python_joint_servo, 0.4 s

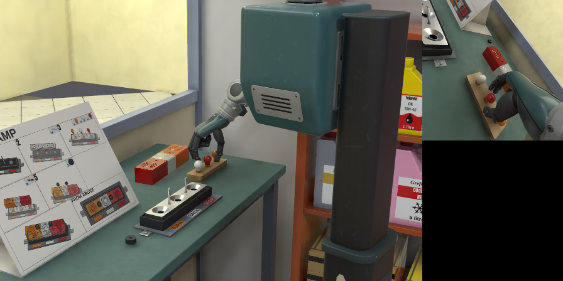R joints 33 55 -43 74 91 -52 -50, 558 -320 44, 0 0 -100, 68 73 0, 40, tips 15 19 124, 24 75 126, 6 74 125, -10 40 66, -22 39 60. Torso joints 778. Base. Camera -530 953 636, 61 -73 -30, -76 -65 0
arm.servo_j([0.577, 0.958, -0.750, 1.298, 1.589, -0.900, -0.879])
arm.gripper.move(0.040)
arm.move_thumb(0.015, 0.019, 0.124)
arm.move_index(0.024, 0.075, 0.126)
arm.move_middle(0.006, 0.074, 0.125)
arm.move_ring(-0.010, 0.040, 0.066)
arm.move_little(-0.022, 0.039, 0.060)
torso.move(0.778)
base.move(0.000, 0.000, 0.000)

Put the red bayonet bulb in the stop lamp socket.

arm.servo_j([0.578, 0.958, -0.750, 1.298, 1.587, -0.901, -0.878])
arm.gripper.move(0.019)
arm.move_thumb(0.015, 0.032, 0.124)
arm.move_index(0.024, 0.061, 0.126)
arm.move_middle(0.006, 0.062, 0.125)
arm.move_little(-0.021, 0.039, 0.060)
